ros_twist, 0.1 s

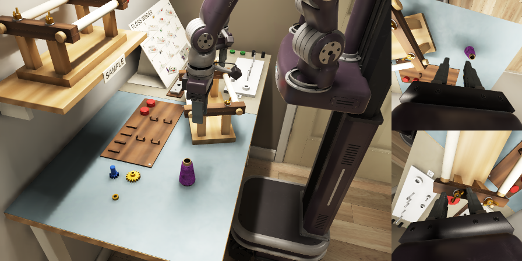R 373 -41 154, 1 0 -100, 68 74 1, 45. L 338 349 199, 0 0 -100, 0 100 0, 36. Base. Camera 177 1026 700, 19 -76 -63, -97 -26 1

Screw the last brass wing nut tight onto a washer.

right_twist: {linear: {x: 0.000, y: -0.001, z: 0.000}, angular: {x: 0.04, y: 0.03, z: 2.11}}
right_gripper: {position: 0.045}
left_twist: {linear: {x: 0.000, y: 0.000, z: 0.000}, angular: {x: 0.00, y: 0.00, z: 0.00}}
left_gripper: {position: 0.036}
cmd_vel: {linear: {x: 0.000, y: 0.000}, angular: {z: 0.00}}
